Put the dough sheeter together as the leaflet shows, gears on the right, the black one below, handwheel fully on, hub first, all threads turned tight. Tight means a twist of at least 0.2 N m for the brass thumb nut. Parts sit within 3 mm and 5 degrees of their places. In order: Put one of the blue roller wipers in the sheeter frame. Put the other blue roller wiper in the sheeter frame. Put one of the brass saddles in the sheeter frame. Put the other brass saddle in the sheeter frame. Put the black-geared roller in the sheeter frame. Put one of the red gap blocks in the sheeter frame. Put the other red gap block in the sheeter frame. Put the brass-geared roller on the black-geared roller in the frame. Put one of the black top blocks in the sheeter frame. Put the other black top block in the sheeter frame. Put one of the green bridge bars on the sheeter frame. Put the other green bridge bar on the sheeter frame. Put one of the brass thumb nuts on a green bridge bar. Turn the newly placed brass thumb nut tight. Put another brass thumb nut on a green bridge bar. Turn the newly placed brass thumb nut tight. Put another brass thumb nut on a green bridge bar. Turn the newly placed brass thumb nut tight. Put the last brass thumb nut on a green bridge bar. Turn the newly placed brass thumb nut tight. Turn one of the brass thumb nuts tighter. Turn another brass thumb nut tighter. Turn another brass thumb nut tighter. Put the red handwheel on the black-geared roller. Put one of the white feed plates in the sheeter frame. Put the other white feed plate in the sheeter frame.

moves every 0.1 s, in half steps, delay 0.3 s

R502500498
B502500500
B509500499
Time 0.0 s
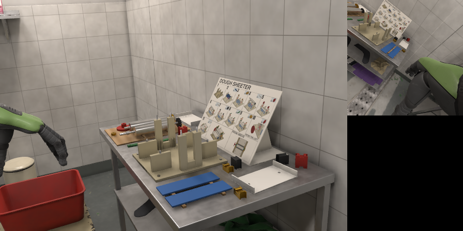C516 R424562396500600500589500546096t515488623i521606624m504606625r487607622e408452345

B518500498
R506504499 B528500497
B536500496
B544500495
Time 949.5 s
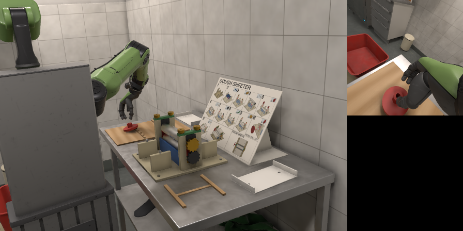C516 R434612643499597477428515568041t515519624i524575626m507575625r490540566e461527576

R501498496
hold
R501500496
R501508496e500508500
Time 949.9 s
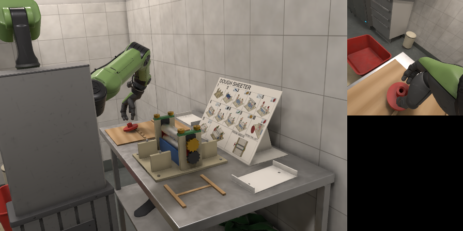C516 R436612641497596471429519568041t515519624i524575626m507575625r490540566e462528576

R501524496e500524500
R502536498e498538500
R502536498e498538500
R500522498e498524500
R499506496
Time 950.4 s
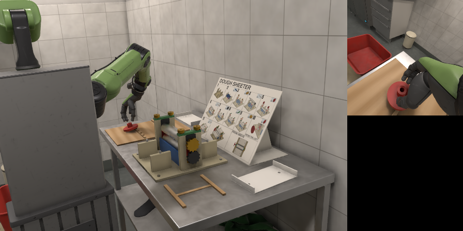C516 R436615640497596471429519568041t515519624i524575626m507575625r490540566e462530576

hold
hold
hold
hold
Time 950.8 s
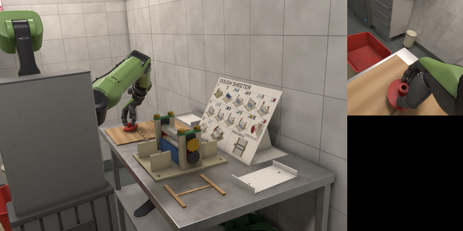C516 R436620641497596471429519568041t515519624i524575626m507575625r490540566e462536576

Rt500507501i500492500m500494501
Rt500512500i500487499m500489500
Rt500512500i500488500m500488500
Rt500504499i499498499m499498499
Rt501509498i499496499m499497499r500500498
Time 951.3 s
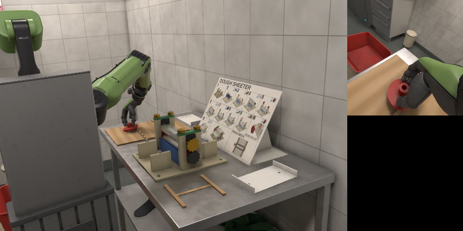C516 R436620641497596471429519568039t515520624i524573626m507574625r490540566e462536576

Rt501516495i499493498m499494497r500500497
Rt501517495i499491498m500492497r500500497
Rt501517494i499491497m500491497r500500497
Ri498491497r500500497
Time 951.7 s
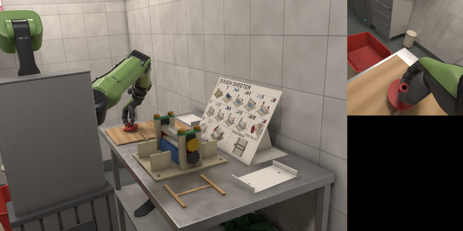C516 R436620641497596471429519568019t515530624i524564625m506565625r490540565e462536576

Rt501517494i498491497r500500497
Rr500500497
hold
Rr500501497
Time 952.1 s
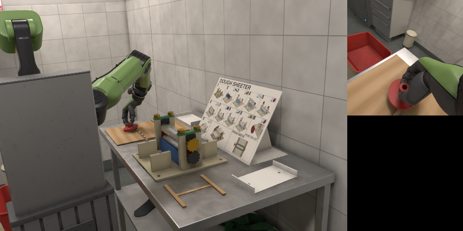C516 R436620641497596471429519568017t515531624i524562625m506564624r490540561e462536576

hold
hold
R501494496r500501499
R501482496e500484500
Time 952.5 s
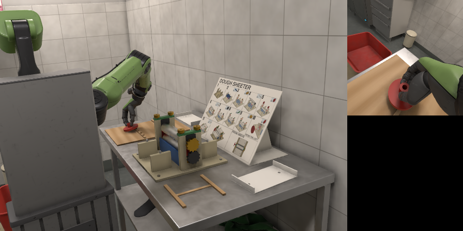C516 R436620641497596471429519568017t515531624i523562625m506565625r490540558e462536576

R501466496e500466500
R501454494r500502499e500456500
R501452494e500456500
R501458496e500458500
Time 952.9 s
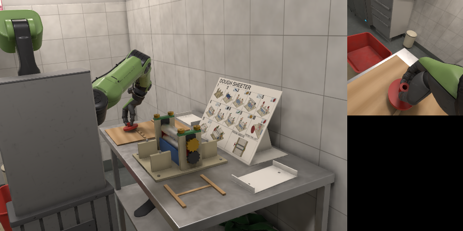C516 R436618641497596471429518568017t515531624i523562625m506565625r490542556e462532576

R501470496e500470500
hold
hold
hold
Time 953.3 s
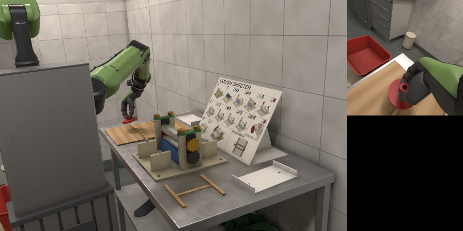C516 R436608641497596471429518568017t515531624i523562625m506565625r490544555e462523576

hold
hold
R501498504508500500500
R503502514518500500500
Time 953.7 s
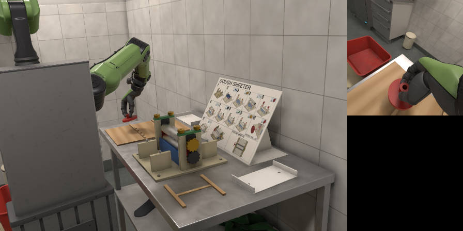C516 R436608641497596471429519568017t515531624i523562625m506565625r490544555e462523576

R504504520529502500500
R505504523535502499500
R507502525536502496500
R507502523536502494500
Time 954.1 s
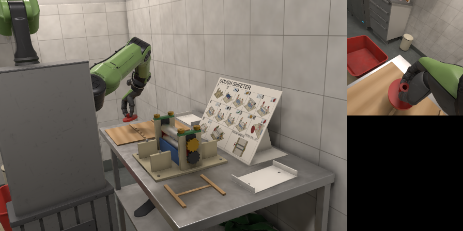C516 R436609643497598480429512570017t515531624i523562625m506565625r490544555e463523575

R507498521535504493500
R507494521535504491500
R506494517534504489500
R505494515534504487500
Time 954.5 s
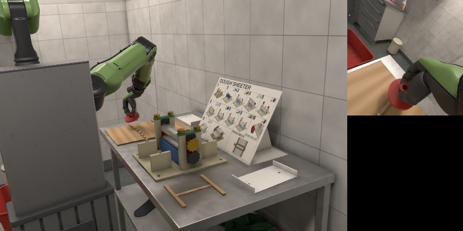C516 R437610652501599510431493572017t515531624i523562625m506565625r490544555e470523572

R504494511533504483500t501517495m499490496
R501494504531504481500
R495492495530504479500
R491490486528502478500
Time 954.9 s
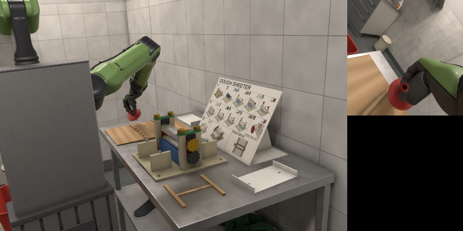C516 R439609656510594532432484571017t515531624i523562625m506565625r490544555e473523570

R483488477525500474500
R479486468525498472500
R478484462523496473500
R479482459520496471500
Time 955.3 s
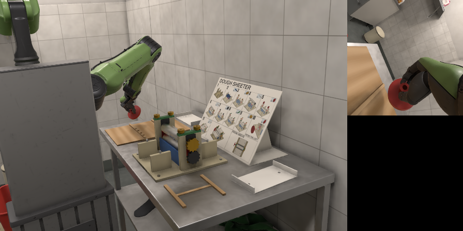C516 R437607655528580552429480568017t515531624i523562625m505564625r490544555e474522569

R480478455520496471500
R479476451520496469500
R479474447520496469500
R478472443518494470500
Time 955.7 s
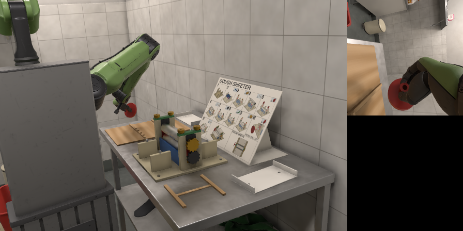C516 R433602647542563565423486563017t515531624i523562625m505564625r490544555e472520569

R480472445515494474500
R485474450513496477500
R492480461510496481500
R494486473506498489500
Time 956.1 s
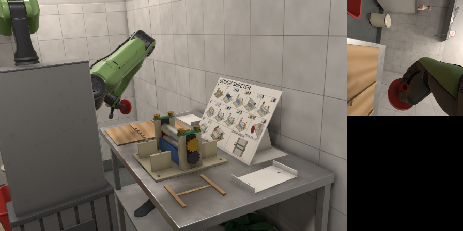C516 R428596637550545574419494559017t515531624i523562625m505564625r490544555e468517570

R499494484503498495500
R501498494502500498500
hold
hold
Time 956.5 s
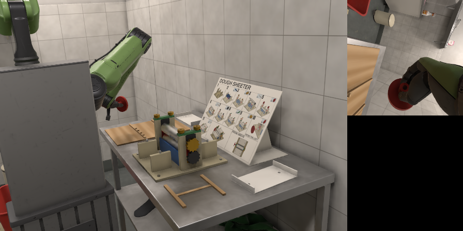C516 R426592630553535577417500556017t515531624i523562625m505564625r490544555e465514571

hold
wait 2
R502502498
hold
hold
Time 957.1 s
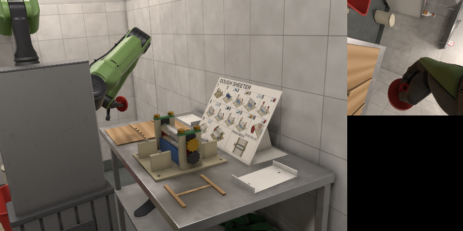C516 R426592630553534578417500556017t515531624i523562625m505564625r490544555e464514571

Rt500517494
hold
R502502498
R502516498e500516500
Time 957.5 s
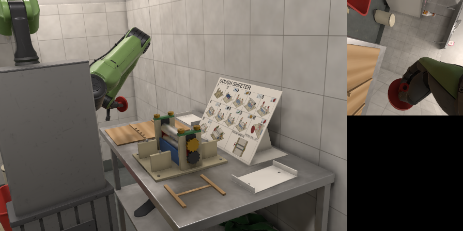C516 R426592630553534578418500557017t515531624i523562625m505564625r490544555e464514571

R502532498e500534500
R502546500e495544503
R504552499e487544507
R502548498e493544504
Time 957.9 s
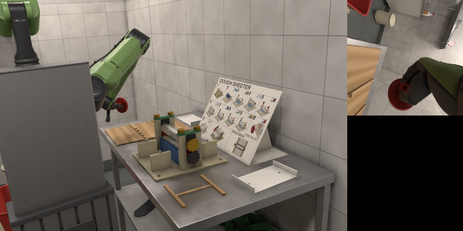C516 R426595630553534578418500557017t515531624i523562625m505564625r490544555e463515571

R502544498e497544503
R503544497e498544500
R503536497e507542496
R502520498e515532493
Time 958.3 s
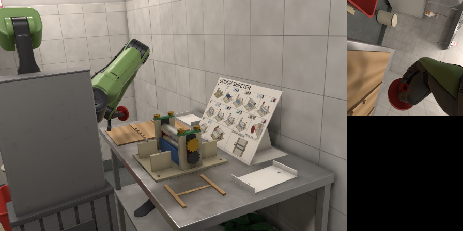C516 R426605630554534577418500557017t515531624i523562625m505564625r490544555e462525572

hold
hold
hold
hold
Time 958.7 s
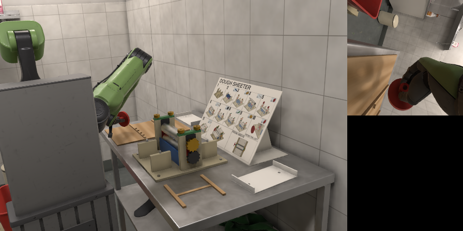C516 R426612630553534578417500556017t515531624i523562625m505564625r490544555e464534571

hold
R502492498502500500500
R501486496505500497500
R501490496
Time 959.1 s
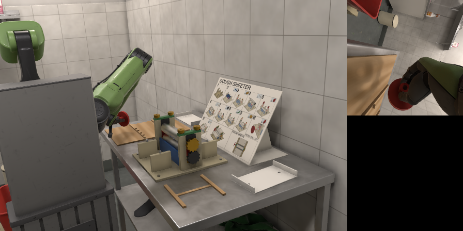C516 R426612630553534578417500556017t515531624i523562625m505564625r490544555e464534571

hold
hold
hold
hold
